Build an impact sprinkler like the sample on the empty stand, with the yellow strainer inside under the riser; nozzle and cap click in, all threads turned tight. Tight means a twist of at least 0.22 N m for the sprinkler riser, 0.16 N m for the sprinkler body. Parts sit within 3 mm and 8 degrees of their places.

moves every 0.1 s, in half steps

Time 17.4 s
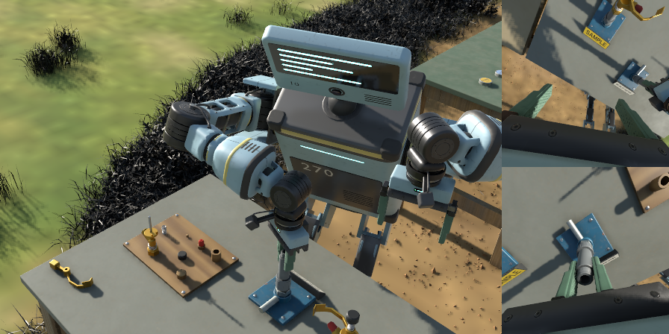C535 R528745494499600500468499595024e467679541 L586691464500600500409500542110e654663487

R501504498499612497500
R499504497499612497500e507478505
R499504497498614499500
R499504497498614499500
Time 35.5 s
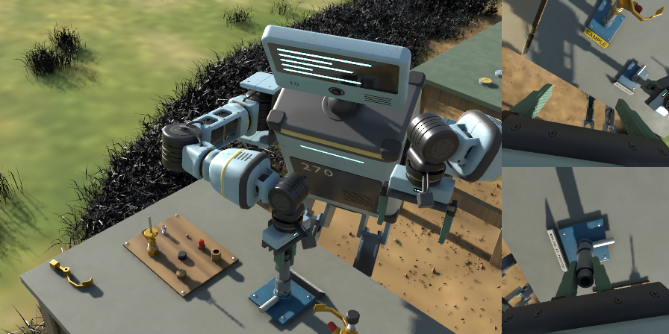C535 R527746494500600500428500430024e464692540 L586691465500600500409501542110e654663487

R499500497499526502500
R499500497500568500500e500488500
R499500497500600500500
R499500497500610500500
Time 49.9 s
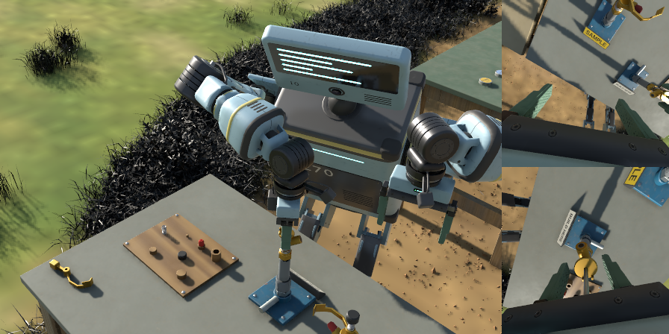C535 R527723494500600500496500400064e475656550 L586691464500600500409500542110e654663487

R498500499499408502500
R496500499499400502500
R500500500500398500500
R502500501500396500500
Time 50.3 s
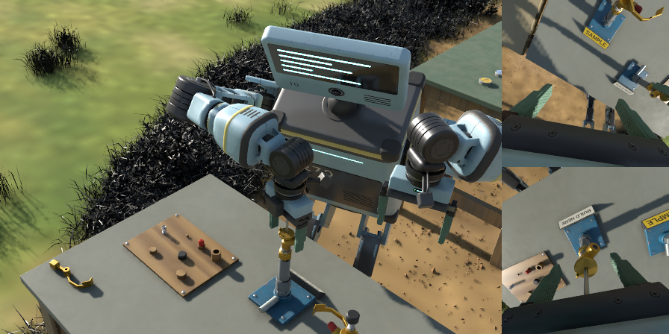C535 R527723494500600500564500423084e470665547 L586691464500600500409500542110e654663487

R500500500499398502500
R500502500501398503500
R500502500502398501500
R500500500500398500500
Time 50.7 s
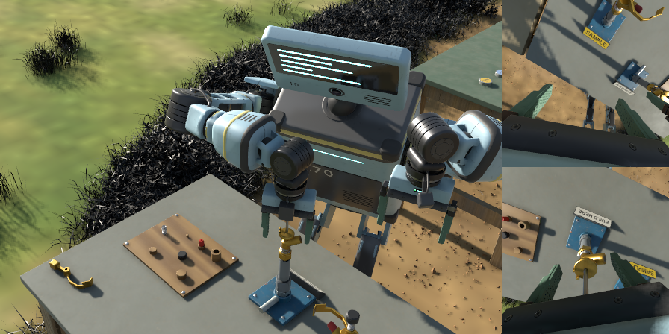C535 R527724494500600501599500490084e468671544 L586691464500600500409500542110e654663487

R498500499500398500500e497510497
R500500500500398500500
R500500500499398502500e498512495
R500500500499396502500
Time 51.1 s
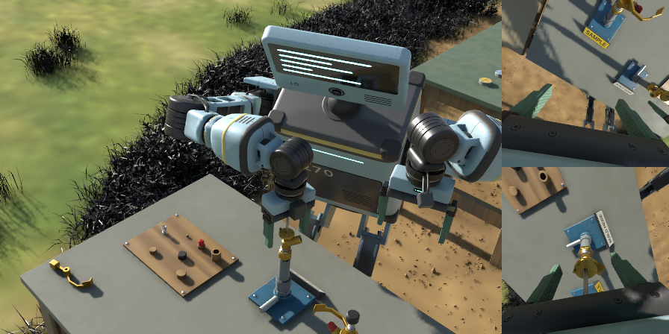C535 R527723494500600500579500562084e467674543 L586691464500600500409500542110e654663487

R500500500500396500466
R500502500502398501500
R500500500500422500460
R500500500500462500460
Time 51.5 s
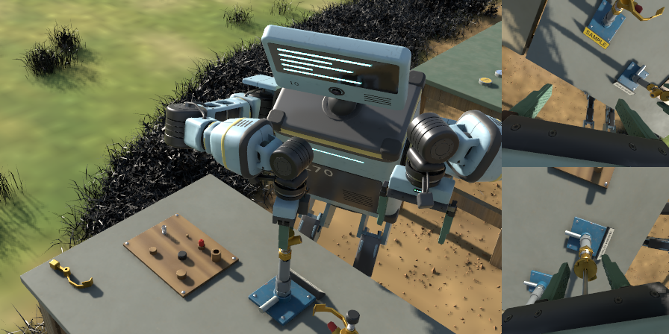C535 R527723494500600500519500598048e467679542 L586691464500600500409501542110e654663487

R500500500500490500460
R500500500500500500464
hold
hold
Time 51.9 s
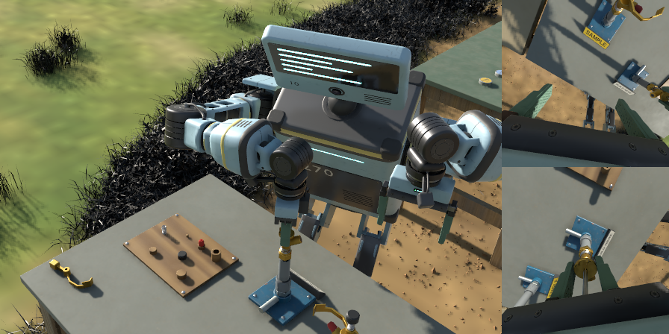C535 R527723494500600500515500599035e467679542 L586691464500600500409500542110e654663487

R500500500500526500500e503488503
R500500500500570500500
R500500500500600500500
R500500500500608500500
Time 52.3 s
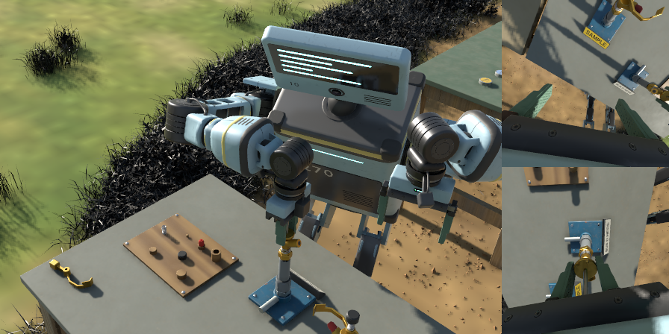C535 R527723494500600500564500577035e467676543 L586691464500600500409500542110e654663487

R500500500500610500500e505474508
R500500500498610499500
R501500498499610497500
R501500498501610498500
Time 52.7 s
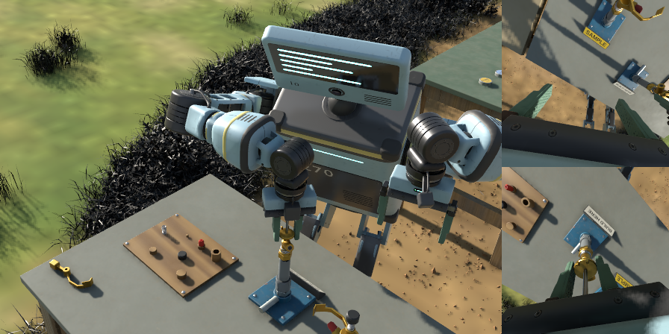C535 R527724494500600500600500504035e468671544 L586691465500600500409501542110e654663487

R501500498501610498500e509472510
R500500500499610497500
R498500499498612499500
R498500499499612497500
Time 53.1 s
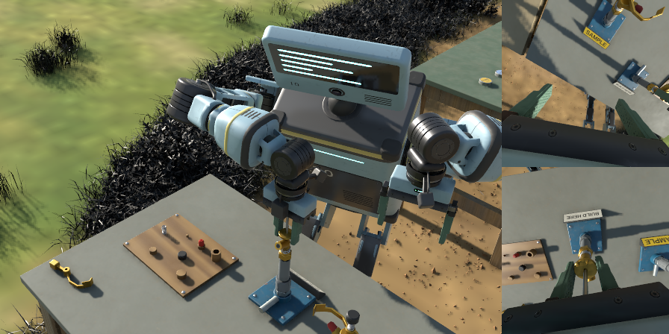C535 R527724494499600500570501429035e470665546 L586691464500600500409500542110e654663487

R498500499499610497500
R498500499498610499500e513466516
R498500499498610499500
R498500499498610499500
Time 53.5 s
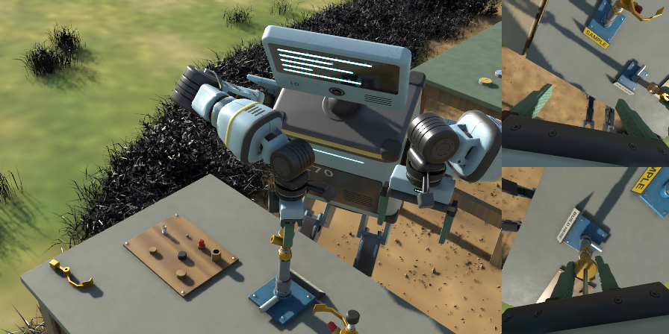C535 R527724493500600501495501400035e474659549 L586691464500600500409500542110e654663487

R497500501498586499500
R497500501498542499500
hold
hold
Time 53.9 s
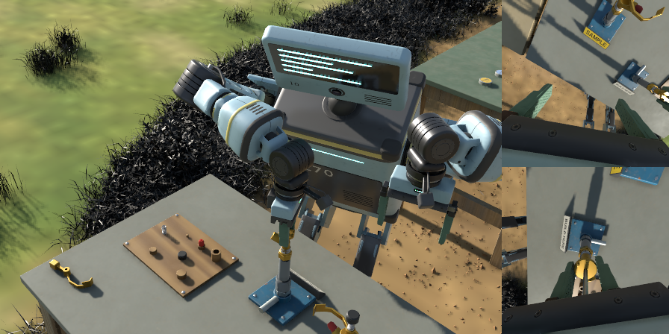C535 R527724493501600501466501406035e475656550 L586691464500600500409500542110e654663487

R497500501499498502515
hold
hold
hold
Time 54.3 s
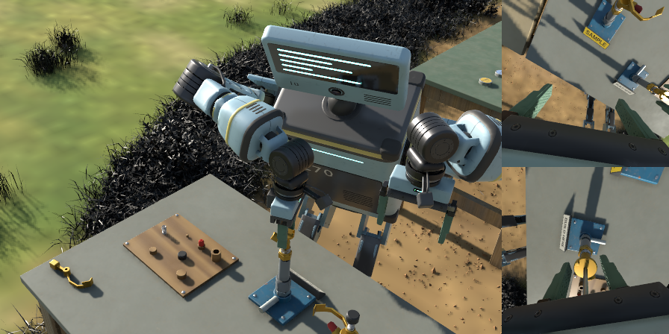C535 R527724494500600500466500406050e475656550 L586691464500600500409501542110e654663487

R502500501500492500534
R502500501500454500500
R501500498500414500500
R498500499500396500500
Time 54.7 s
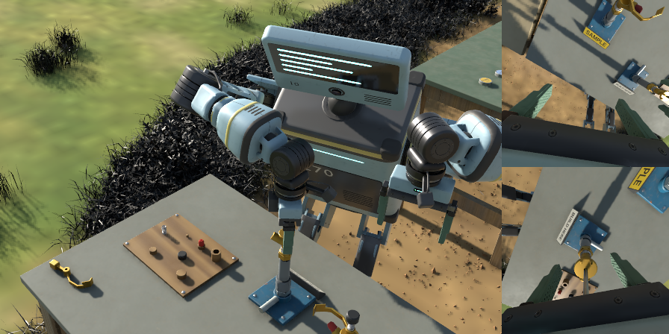C535 R527724493500600500509500400084e473659549 L586691464500600500409500542110e654663487

R498500499500392500500e486524491
R500500500499392502500
R502500501499392502500
R500500500500392500500
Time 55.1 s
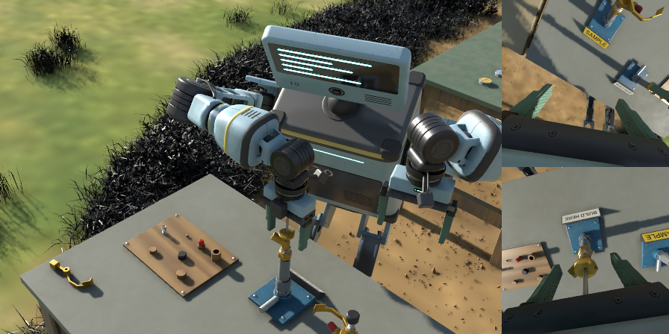C535 R527724494500600500579500439084e470665547 L586691464500600500409500542110e654663487

R498502499500392500500
R500502500500392500500
R500500500499392502500e497520490
R500500500499392502500
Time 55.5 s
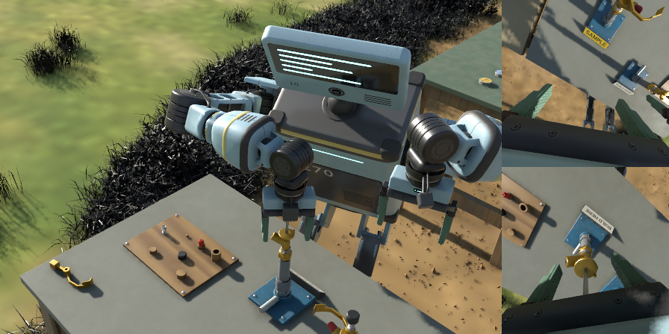C535 R527724493500600500599500516084e468671544 L586691464500600500409500542110e654663487

R500500500500392500500
R500500500502392501500
R498500499501392503500
R500500500500390500500e498514495
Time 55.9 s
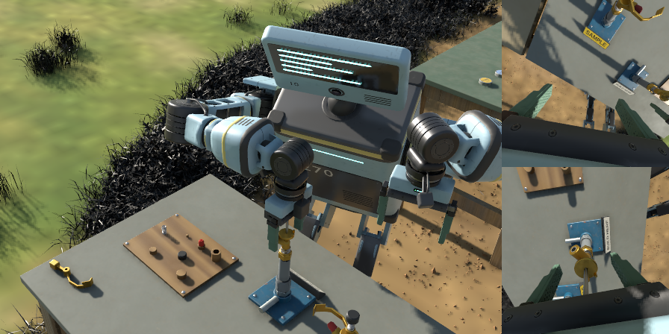C535 R527724493499600500564500577084e467676542 L586691464500600500409501542110e654663487

R502500501500390500466
R500500500500392500500
R500502500500400500460
R500502500500438500460
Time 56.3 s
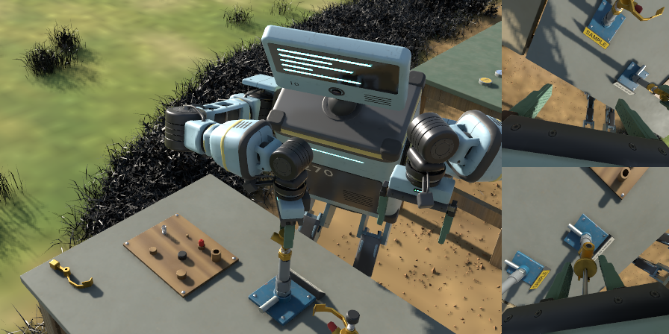C535 R527724494500600500483500599038e467680541 L586691464500600500409501542110e654663487

R500500500499478502460
R500500500499496502490
R500500500500508500490
R500500500500546500490
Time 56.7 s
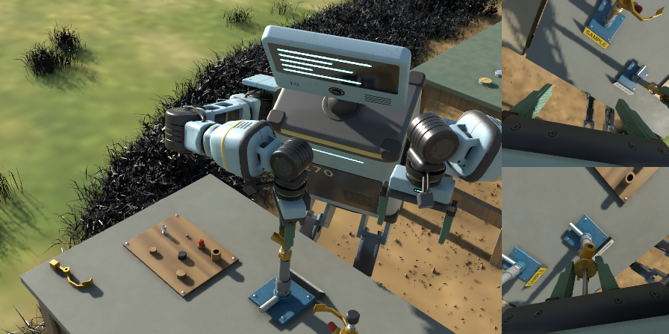C535 R527724494500600500486500599035e467681541 L586691464500600500409501542110e654663487

R500500500500588500500
R500500500501608498500e501476509
R500500500501610498500
R500500500500610500500
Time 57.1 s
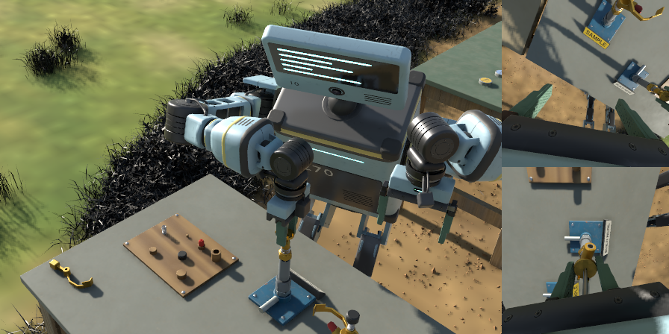C535 R527724494500600500561500580035e467676542 L586691464500600500409501542110e654663487

R500500500500610500500
R500500500499610497500
R501500498499610497500e505474510
R501500498501610498500
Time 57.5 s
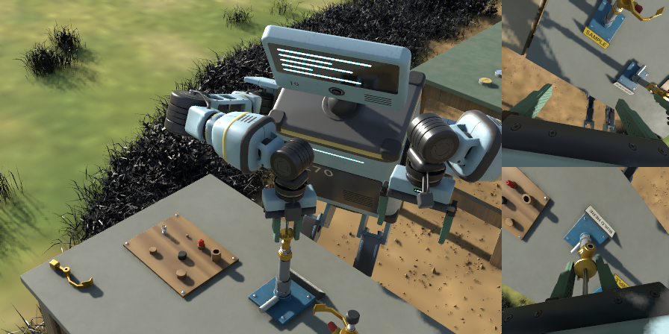C535 R527724494499600500600501509035e468672544 L586691464500600500409501542110e654663487

R501500498501612498500
R500500500499612497500
R500500500499610497500e508472512
R501500498499610497500
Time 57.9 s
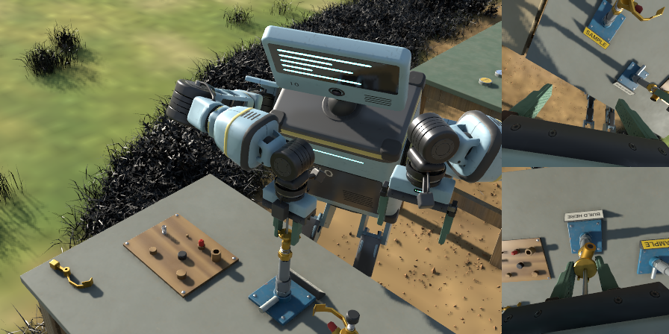C535 R527724494499600501573501432035e470666546 L586691464500600500409500542110e654663487

R501500498498610499500
R500500500498610499500
R500500500498610499500
R500500500498610499500e516466514
